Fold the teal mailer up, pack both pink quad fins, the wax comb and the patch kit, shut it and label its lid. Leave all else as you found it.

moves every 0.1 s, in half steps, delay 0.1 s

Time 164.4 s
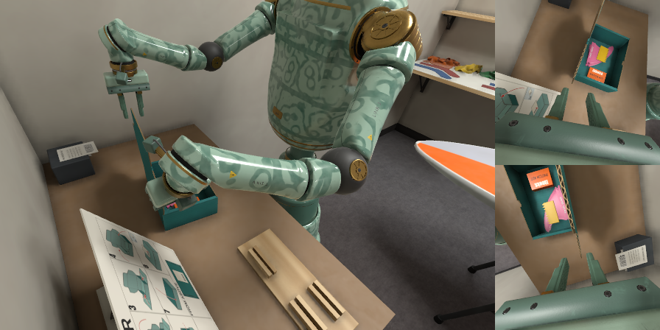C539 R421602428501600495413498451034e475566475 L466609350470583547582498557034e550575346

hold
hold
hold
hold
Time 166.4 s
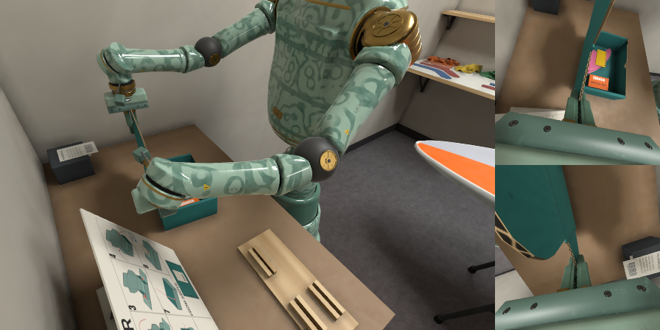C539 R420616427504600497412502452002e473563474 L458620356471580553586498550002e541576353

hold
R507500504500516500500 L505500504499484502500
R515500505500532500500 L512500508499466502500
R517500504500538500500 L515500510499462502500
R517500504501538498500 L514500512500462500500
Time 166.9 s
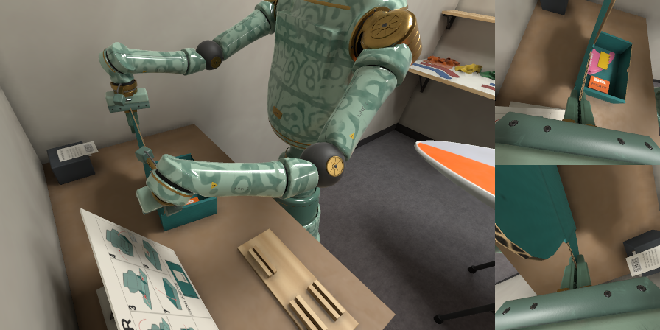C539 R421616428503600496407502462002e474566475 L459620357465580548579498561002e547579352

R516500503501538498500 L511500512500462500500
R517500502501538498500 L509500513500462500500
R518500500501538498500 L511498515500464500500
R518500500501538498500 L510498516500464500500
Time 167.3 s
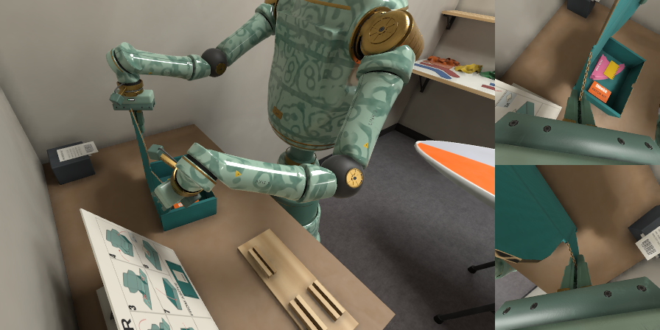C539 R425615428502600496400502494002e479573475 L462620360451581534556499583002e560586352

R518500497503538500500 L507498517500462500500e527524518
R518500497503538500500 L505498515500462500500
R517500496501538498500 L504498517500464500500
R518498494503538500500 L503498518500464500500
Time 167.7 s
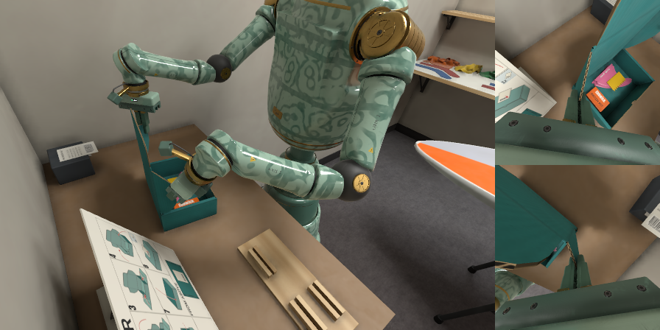C539 R428615428501600496402502520002e483576474 L464620363445581520533499594002e564590355

R517498493503538500500 L503498518500462500500
R517500493502536501500e515508492 L503498518500464503500
R517500493500538503500e518512494 L501498520499464504500
R519500493499536504500 L501500520498464506500
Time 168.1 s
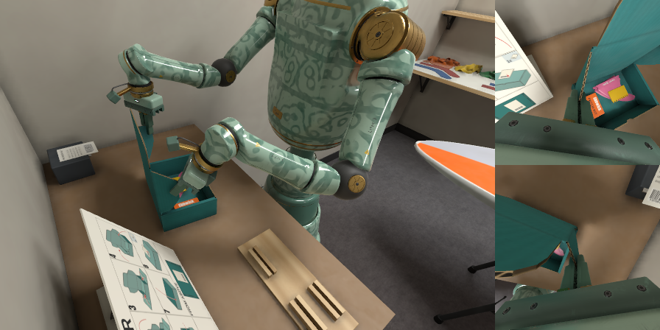C539 R431615427499600496412501547002e487578472 L465620366441581503504500600002e566594361

R521502494498536506500 L503500521498464509500
R521504494496536507500e523526507 L506502521496464510500
R521504494493536508500e521526513 L503502521496466510500
R518506494492536509500e522526514 L503504521498466511500
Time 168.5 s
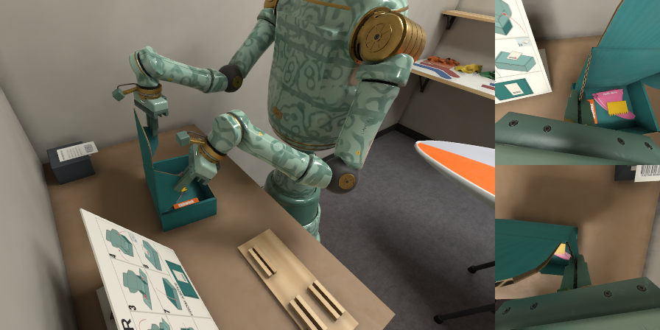C539 R435616425494600495429499570002e492583471 L465620370439577483476502597002e566600372

R519508493491534511500e521528521 L506506521497466516500
R522512496490530515500 L506510521494468519500
R523516501486526519500 L509512521493474523500
R523522504482522524500 L513516519491480526500
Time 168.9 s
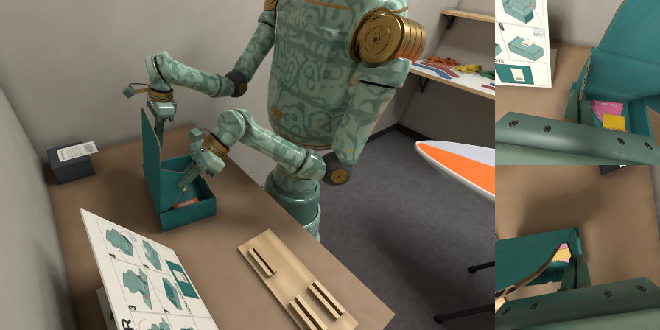C539 R440618424483598491449500586002e498589476 L466622374437569464451501587002e568605384

R525528508481514528500 L515522516488486529500
R525532511482506530500 L518526513487494531500
R522534514484502531500e539540584 L518528510482500530500
R519536514483498532500e535530588 L516528509479502530500
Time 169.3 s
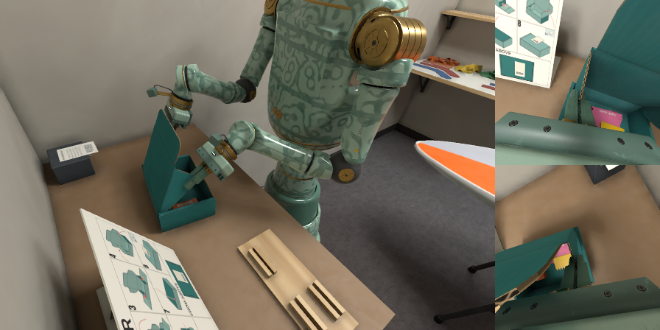C539 R445622426462590479459504591002e507600490 L469627378428549452442496582002e578606387

R515536516488492532500 L516526506478506526500
R511530515494488529500 L514522502480510520500
R505520510498490517500 L508514499487508512500
R502508504
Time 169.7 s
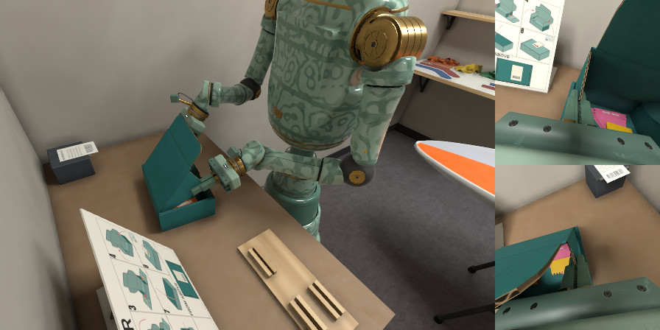C539 R449629428443576468454503589002e512604508 L473633379417525450448497585002e585606384

hold
hold
R503502503501500498520
R506498505
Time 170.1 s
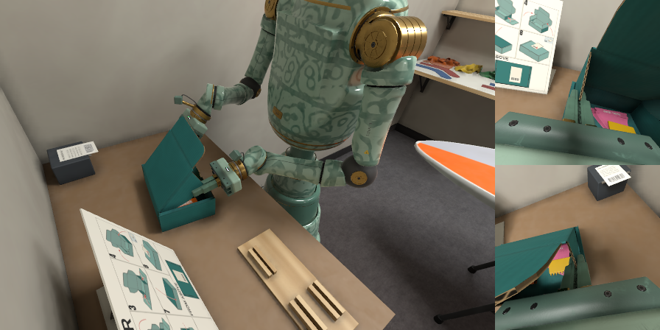C539 R449629429441574467452502588002e512604510 L473634379416523451449498586002e585606384

R518480510
R529462515
R534450516503496503500
R535444512509488508500
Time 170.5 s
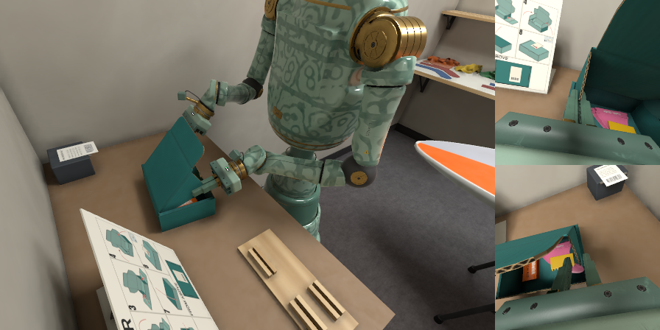C539 R453625431442574467452501588022e515605511 L473634379416523451449498586002e585606384

R536440502524468518500e488498505
R535438490539450528500
R527440484545446531500
R523444483545448528500
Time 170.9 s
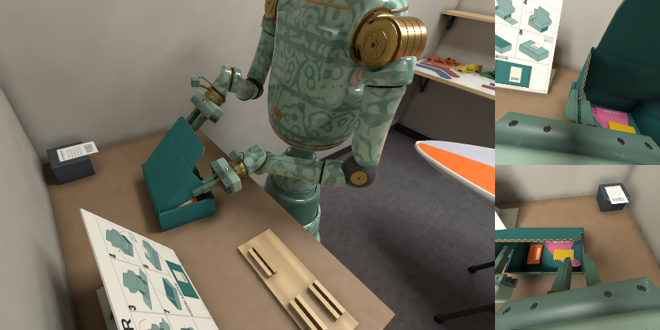C539 R461612432440572466435480573022e514605512 L473634379416524451449498586002e585606384

R519448482546450524500
R516452482545450521500
R514456478544452519500e463482460
R509460474544452514500
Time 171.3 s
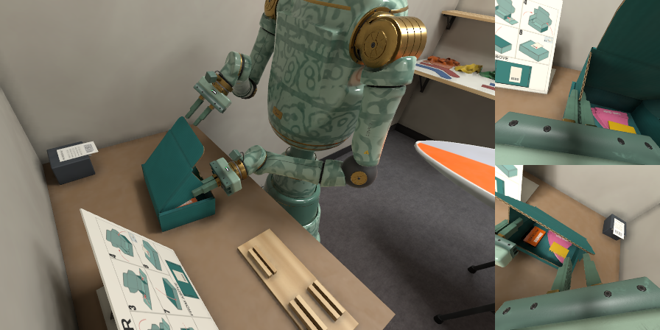C539 R465601428439571466421447531022e506603505 L473634379416523451449498586002e585606384

R496464462547450504500
R482468450549452492500
R473480442544460480500
R470496443536470470500
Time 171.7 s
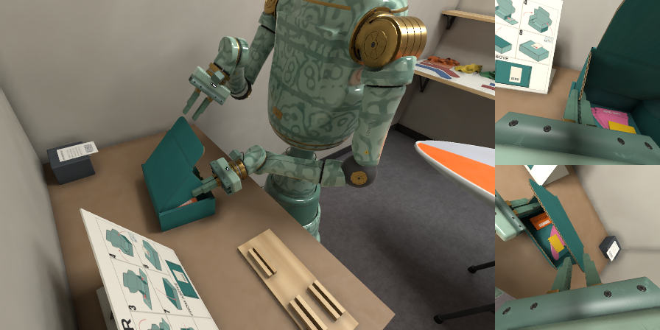C539 R465593420448580471421442480022e501597488 L473634379416523451449498586002e585606384

R469516444531480464500e474438414
R469532450526488461500e442430450
R476526469515496473500e446448480
R489512491505500488500e470474498
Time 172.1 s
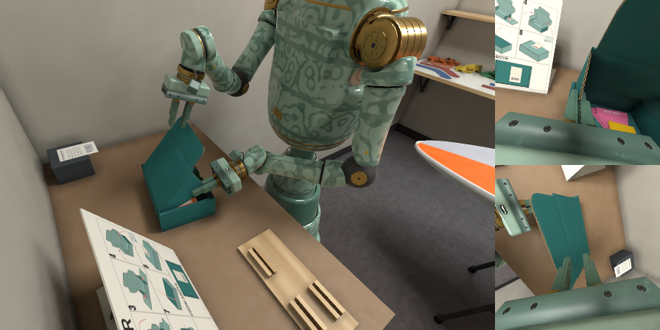C539 R458596407475596486416472453022e495583469 L473634379416524451449498586002e585606384

R497504500501502496500e486492504
hold
hold
hold
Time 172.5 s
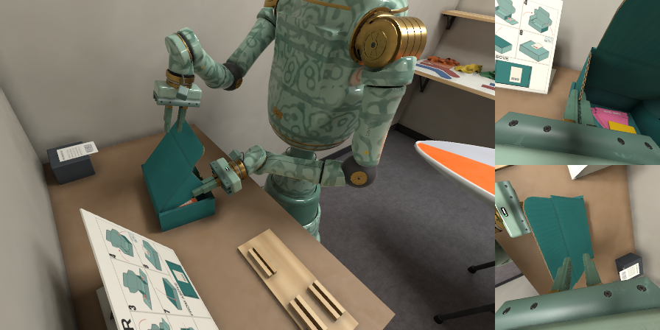C539 R457598405481598489415478452022e491580469 L473634379416523451449498586002e585606384

R509510508501500498538e496504510
R518520513503500497500e492508522
R522528514502500494500e489510525
R522534514502500494500e486510528
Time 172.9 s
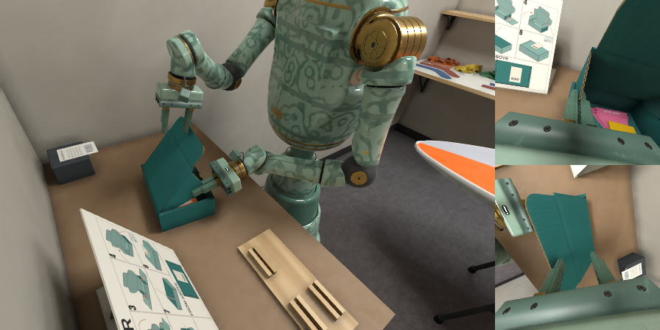C539 R458600406482598490415479452060e490581471 L473634379416523451449498586002e585606384

R516544509502500494500e486508528
R509554505502500494500e488506524
R494558500504502495500e491502513
R484554494504502495500
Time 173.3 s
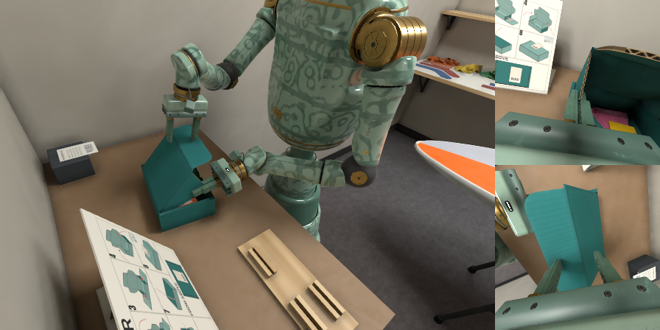C539 R462609408486599492414484452061e487582476 L473634379416523451449499586002e585606384

R479544490501500496500
R478534489500500497500
R479526490501500498500
R481518491
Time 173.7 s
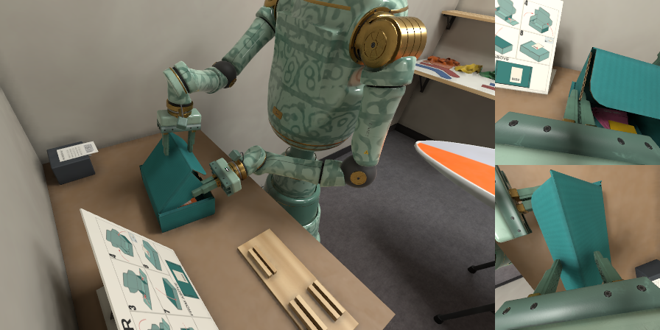C539 R458618406491599494413489452061e486580475 L473634379416523450448499586002e585606384

R487512497502500501500
hold
hold
R498500499499500502500
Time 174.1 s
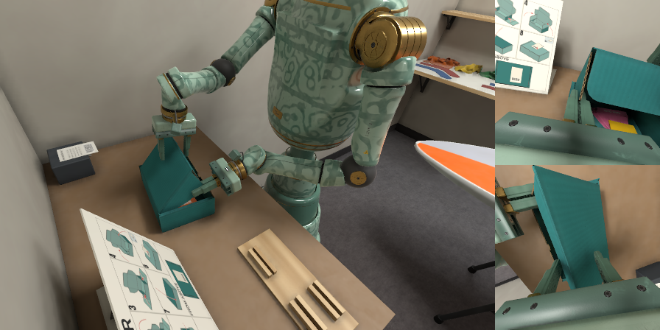C539 R456621405492600496413491451061e485578474 L473634379417523450448499586002e585606384

R498500499499500502476
R497502497499498502500
R494504495499494502500
hold
hold
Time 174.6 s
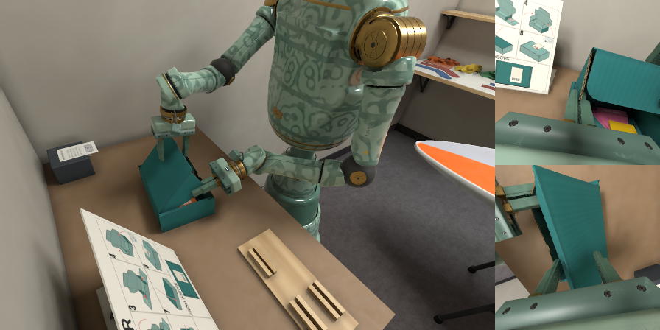C539 R455621405492600495414490449045e485578474 L473634379417523450448499585002e585606384

hold
R500500500
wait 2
L505498504502502501520
L509496508
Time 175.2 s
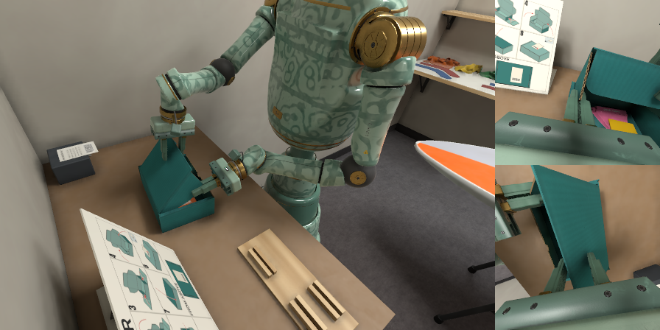C539 R455621404491599495415490449038e485578474 L473634379417523450448499586002e585606384

L531494519e525498498
L550492525e541496501
L555488519e547496501
L554490505e548492494
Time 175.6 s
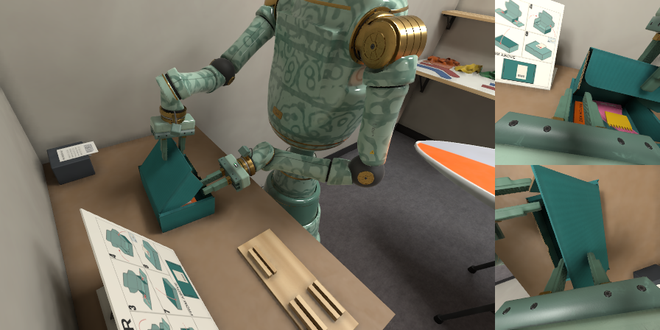C539 R455621404491599494415490449038e485578474 L481632383416523451449498586022e591605384

L552494468e549484471
R500502500500500503500 L546496434e546476450
R506510502495500512500 L527496429e529476448
R510522506487498521500 L508496438e510482458
